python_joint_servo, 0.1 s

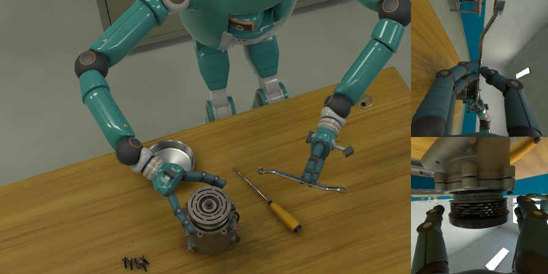R joints 74 80 -43 76 -40 34 30, 716 -319 185, 69 64 -34, -68 73 0, 126, tips 0 -75 146, 12 74 147, -12 74 147. L joints 123 46 -110 86 -36 -33 -32, 734 -50 207, 76 -64 -5, 5 -2 100, 1, tips 0 9 145, 12 -9 146, -12 -9 146. Torso joints 372. Camera 1522 -479 1729, -54 12 -83, 28 96 -4
right.servo_j([1.288, 1.390, -0.756, 1.333, -0.701, 0.593, 0.525])
right.gripper.move(0.126)
right.move_thumb(0.000, -0.075, 0.146)
right.move_index(0.012, 0.074, 0.147)
right.move_middle(-0.012, 0.074, 0.147)
left.servo_j([2.144, 0.803, -1.917, 1.506, -0.632, -0.575, -0.567])
left.gripper.move(0.001)
left.move_thumb(0.000, 0.009, 0.145)
left.move_index(0.012, -0.009, 0.146)
left.move_middle(-0.012, -0.009, 0.146)
torso.move(0.372)

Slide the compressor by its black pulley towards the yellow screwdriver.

right.servo_j([1.334, 1.348, -0.785, 1.295, -0.732, 0.592, 0.542])
left.servo_j([2.144, 0.804, -1.916, 1.506, -0.633, -0.576, -0.567])
left.gripper.move(0.000)
left.move_thumb(0.000, -0.003, 0.140)
left.move_index(0.012, 0.002, 0.141)
left.move_middle(-0.012, 0.003, 0.141)
